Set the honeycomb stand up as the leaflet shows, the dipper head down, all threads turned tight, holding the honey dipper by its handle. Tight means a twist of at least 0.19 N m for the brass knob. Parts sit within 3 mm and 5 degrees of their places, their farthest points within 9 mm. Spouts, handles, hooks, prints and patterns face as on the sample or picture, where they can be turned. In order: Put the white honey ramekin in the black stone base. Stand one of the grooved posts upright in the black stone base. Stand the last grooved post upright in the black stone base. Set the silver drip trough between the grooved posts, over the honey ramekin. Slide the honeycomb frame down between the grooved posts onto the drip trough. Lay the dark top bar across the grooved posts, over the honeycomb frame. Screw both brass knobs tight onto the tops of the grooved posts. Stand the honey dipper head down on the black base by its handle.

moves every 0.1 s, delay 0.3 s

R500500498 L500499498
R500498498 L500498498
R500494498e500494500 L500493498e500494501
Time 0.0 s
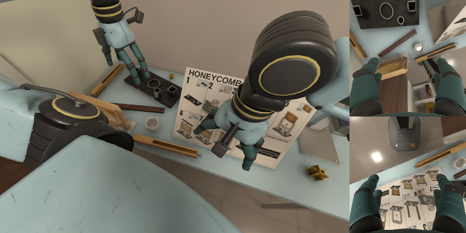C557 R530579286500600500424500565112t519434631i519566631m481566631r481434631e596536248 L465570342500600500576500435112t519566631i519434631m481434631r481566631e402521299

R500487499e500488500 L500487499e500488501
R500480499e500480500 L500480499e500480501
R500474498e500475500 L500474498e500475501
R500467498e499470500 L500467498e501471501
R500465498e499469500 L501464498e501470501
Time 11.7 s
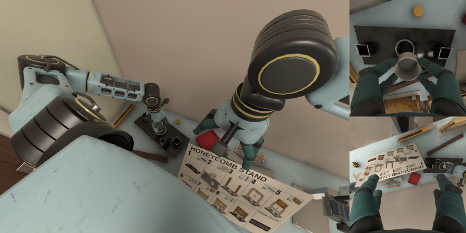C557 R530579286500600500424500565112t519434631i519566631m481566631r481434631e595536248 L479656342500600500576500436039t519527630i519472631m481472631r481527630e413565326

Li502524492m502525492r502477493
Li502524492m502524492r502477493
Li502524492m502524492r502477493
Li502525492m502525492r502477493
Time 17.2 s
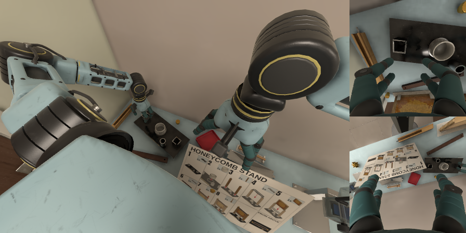C557 R530579286500600500424500565112t519434631i519566631m481566631r481434631e596536248 L452658359490599496582506443056t519537631i519464631m481464631r481537631e410555325

L437515527498492507500
L449524521498493506500
L463530515498495505500
L479529507499497504500
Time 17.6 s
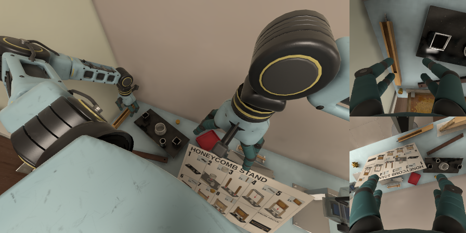C557 R530579286500600500424500565112t519434631i519566631m481566631r481434631e596536248 L434660368484598493585510448056t519537631i519464631m481464631r481537631e410554325

L490523502
L497514499500499502500
L500507498
hold
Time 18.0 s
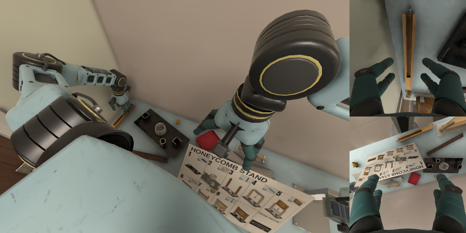C557 R530579285500600500424500565112t519434631i519566631m481566631r481434631e596536247 L421670373480597489587513453056t519537631i519464631m481464631r481537631e412565325

hold
hold
hold
L500506499t500495500i500505500m500505500r500495500
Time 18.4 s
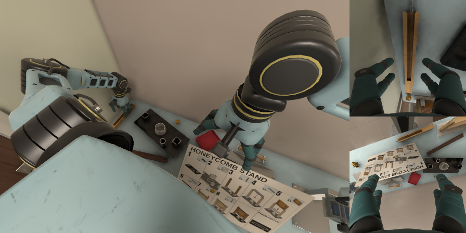C557 R530579285500600500424500565112t519434631i519566631m481566631r481434631e596536248 L421672373479597489588514454056t519537631i519464631m481464631r481537631e413567325

L500514499
L500521498t500495500i500505500m500505500
L501525498t500496500i500504500m500504500r500495500
L501522498501500500500t500496499i500507499m500507499r500493499
L501517499t500498500i500502500m500502500r500497500
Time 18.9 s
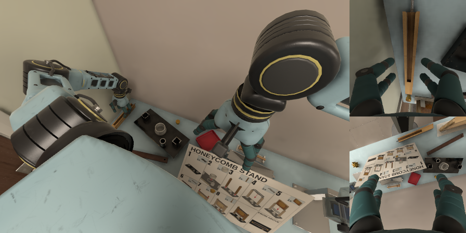C557 R530579286500600500424500565112t519434631i519566631m481566631r481434631e596536248 L421674373479597489588514454049t519532631i519467631m481467631r481533631e414571325

L500510499t500494500i500509499m500509499r500491499
Lt500500501i500499501m500499501r500501501
L500501498
hold
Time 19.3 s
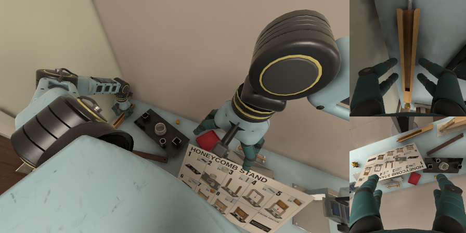C557 R530579285500600500424500565112t519434631i519566631m481566631r481434631e596536247 L421681373479597489588514454040t519529630i519472631m481472631r481528630e417576324

Lt500502500i500498500m500498500
hold
Lt500495500i500506500m500506500r500495500
Lt500495500i500505500m500505500
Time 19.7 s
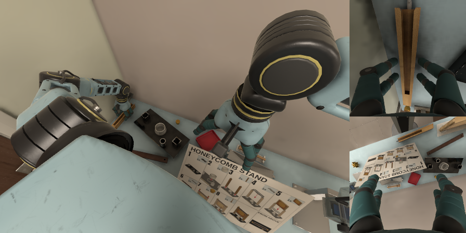C557 R530579286500600500424500565112t519434631i519566631m481566631r481434631e596536248 L421682373479597489588514454040t519528631i519472631m481472631r481529631e417577325

Lt500495500i500505500m500505500r500495500
Lt500495500i500505500m500505500r500495500
Lt500495500i500505500m500505500r500495500
Lt500495500i500505500m500505500r500495500
Lt500501500i500501500m500501500r500495500
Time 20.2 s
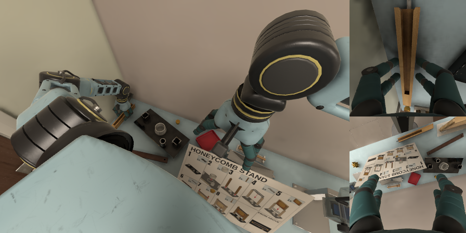C557 R530579286500600500424500565112t519434631i519566631m481566631r481434631e596536248 L421682373479597489588514454030t519523631i519477631m481477631r481524631e417577324

Lt500498499i500503499m500503499r500498499
Lt500486495i500521492m500521492r500481493
Lt500475488i500536480m500537480r500465481
Lt500468483i500544470m500545470r500456470
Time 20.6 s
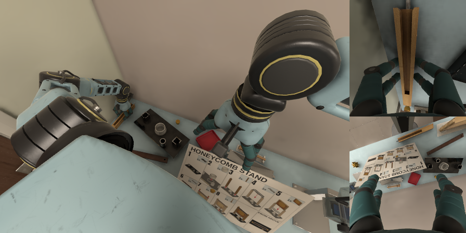C557 R530579285500600500424500565112t519434631i519566631m481566631r481434631e596536248 L421682373479597489588514454026t519521631i519479632m481478632r481520632e417577325

Lr500457470
Lt500470484
hold
hold
L500490498
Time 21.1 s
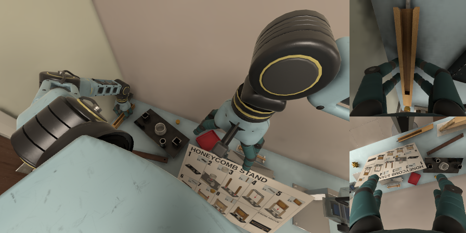C557 R530579285500600500424500565112t519434631i519566631m481566631r481434631e596536248 L421682373479597489588514454021t519518630i519481631m481481631r481518631e417577324

L500480498501501500500
L503467495504505498500
L507458489507511495500
L514453479509515493500
L520452470510518491500
L525453463510519490500e495425494
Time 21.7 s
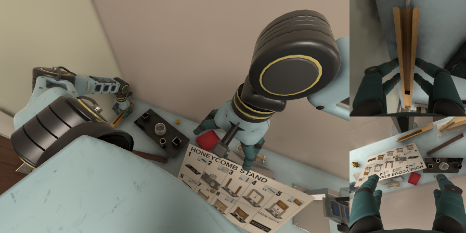C557 R530579285500600500424500565112t519434631i519566631m481566631r481434631e596536247 L422678373479597491587514453021t519518630i519481631m481481631r481518631e414572324

L528455459509520489500e500430490
L530458458509520488500
L530461458508520487500
L531463459508520486500
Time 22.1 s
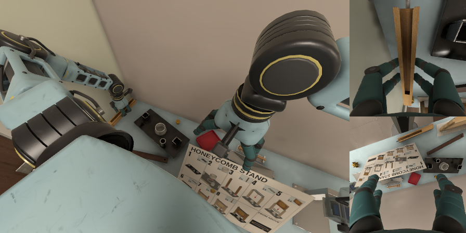C557 R530579285500600500424500565112t519434631i519566631m481566631r481434631e596536248 L428662365488599508577514437021t519518630i519481631m481481631r481518631e410542323

L531466460507520486500
L530469462507520486500
L529471465506520485500
L528474469506520485500
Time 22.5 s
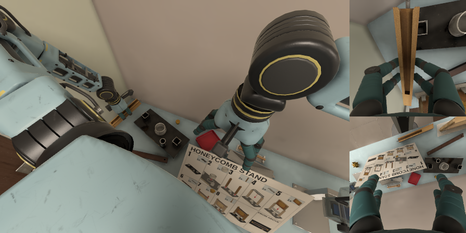C557 R530579286500600500424500565112t519434631i519566631m481566631r481434631e596536248 L436651355502598518565512425021t519518630i519481631m481481631r481518631e410529319

L526477472506520485500
L524480476505520485500
L523482479504520485500
L522484482503520485500
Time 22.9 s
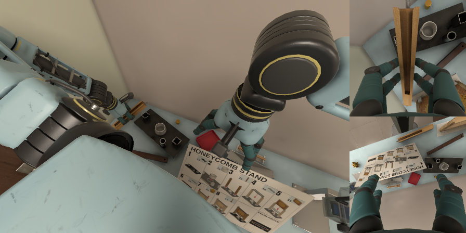C557 R530579286500600500424500565112t519434631i519566631m481566631r481434631e596536248 L446641345522595523548510413021t519518630i519481631m481481631r481518631e408520310

L521486485503520484500
L520488487502521484500
L520488489502520484500
L521489490501520484500
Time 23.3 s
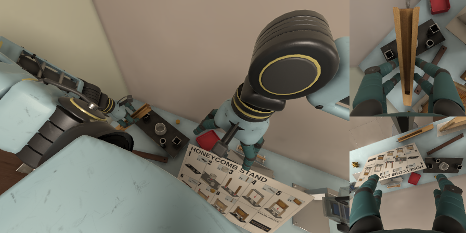C557 R530579286500600500424500565112t519434631i519566631m481566631r481434631e596536248 L454635338541589521530508405021t519518630i519481631m481481631r481518631e407517305

L522489491500520484500
L523490493499520484500
L524490494498520484500
L526489494497519484500
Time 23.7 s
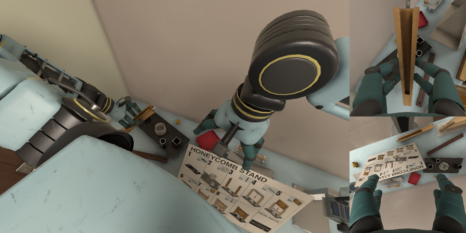C557 R530579286500600500424500565112t519434631i519566631m481566631r481434631e596536248 L462631334562578509507507400021t519518630i519481631m481481631r481518631e410517309

L528488494496519484500
L531487494495519484500
L534486494495519485500
L537485495494519485500e499528516
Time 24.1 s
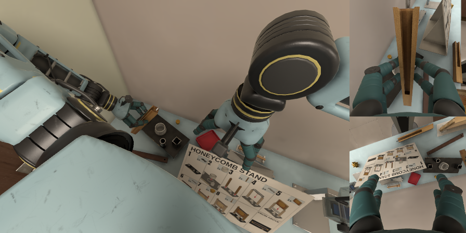C557 R530579286500600500424500565112t519434631i519566631m481566631r481434631e596536248 L469628333574567495488505401021t519518630i519481631m481481631r481518631e411520313

L539485495493519485500
L540487494492519485500
L541489494492519485500
L540494494491518486500
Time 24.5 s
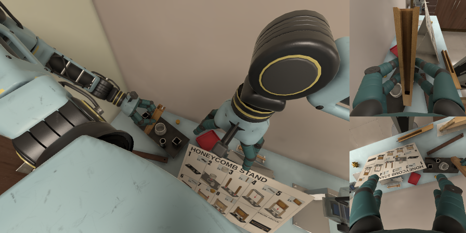C557 R530579286500600500424500565112t519434631i519566631m481566631r481434631e596536248 L481623331581551472466503406021t519518630i519481631m481481631r481518631e411529320

L537500495491518487500
L530509496491515489500
L523516497492513491500
L515518498494509494500t500471485i500543470m500544470
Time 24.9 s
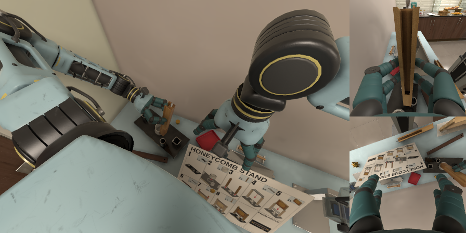C557 R530579286500600500424500565112t519434631i519566631m481566631r481434631e596536248 L494620328580534450446501416021t519518630i519481631m481481631r481518631e410547325

L509517498496506496500
hold
hold
hold
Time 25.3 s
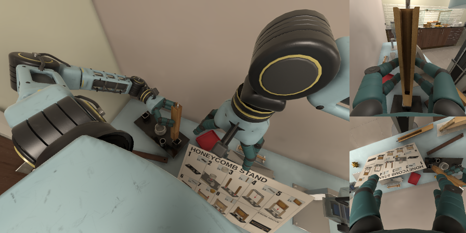C557 R530579285500600500424500565112t519434631i519566631m481566631r481434631e596536248 L501624328574521436435500424021t519518630i519481631m481481631r481518631e412568324

L500500498
hold
hold
hold
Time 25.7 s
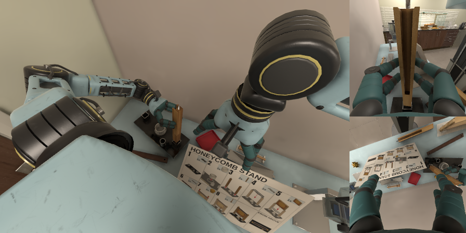C557 R530579286500600500424500565112t519434631i519566631m481566631r481434631e596536248 L502626328573520435434500425021t519518630i519481631m481481631r481518631e413571324

hold
L500499497
hold
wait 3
L500500498500498500500
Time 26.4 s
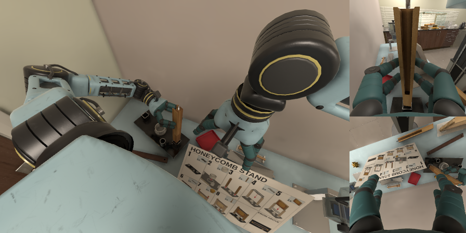C557 R530579286500600500424500565112t519434631i519566631m481566631r481434631e596536248 L502626327573520435434500425021t519518630i519481631m481481631r481518631e413571324

L500501498501495500500
L500502497501493500500
L500503497501493500500
L500506497501495500500
L500508497
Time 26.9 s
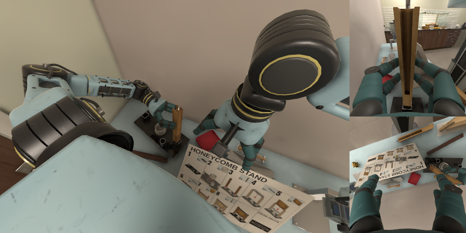C557 R530579286500600500424500565112t519434631i519566631m481566631r481434631e596536248 L502627327576520438437500423021t519518630i519481631m481481631r481518631e412569323

L500509498
L500509498
L500510498
L500511498
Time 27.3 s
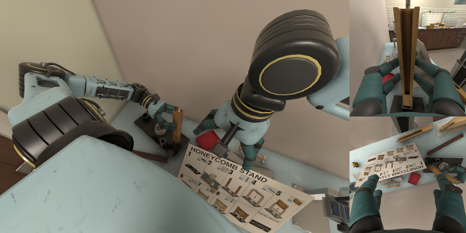C557 R530579286500600500424500565112t519434631i519566631m481566631r481434631e596536248 L502629327579520442440501420021t519518630i519481631m481481631r481518631e412569323

L500514498r500457469
L500518499
L500521498
L500522498
